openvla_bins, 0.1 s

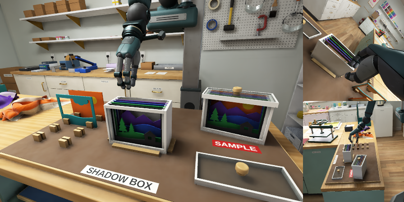R -65 -53 435, -1 96 28, -29 26 -92, 26, tips 15 26 125, 21 67 125, 4 67 125. Base. Camera 263, -3 -94 -34

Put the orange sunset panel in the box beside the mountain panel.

126 126 133 128 129 129 70 128 128 128 128 128 128 128 128 128 128 128 128
